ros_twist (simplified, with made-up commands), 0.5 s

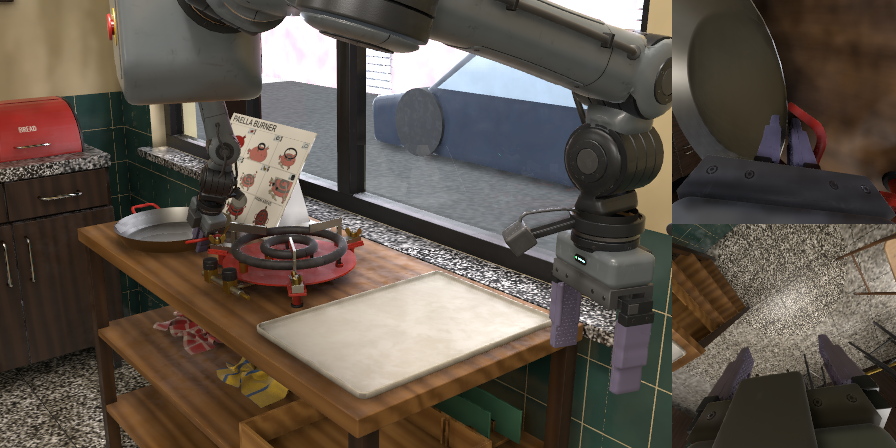R 336 -519 1117, 0 0 -100, 0 -100 0, 94. L 89 706 869, -18 46 -87, 31 -81 -49, 15. Base. Camera -124 -1126 1484, 28 91 -30, 95 -30 -1

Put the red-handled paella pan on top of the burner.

right_twist: {linear: {x: 0.000, y: 0.000, z: 0.000}, angular: {x: 0.00, y: 0.00, z: 0.00}}
right_gripper: {position: 0.094}
left_twist: {linear: {x: 0.000, y: 0.002, z: 0.002}, angular: {x: 0.02, y: 0.01, z: 0.00}}
left_gripper: {position: 0.009}
cmd_vel: {linear: {x: 0.000, y: 0.000}, angular: {z: 0.000}}
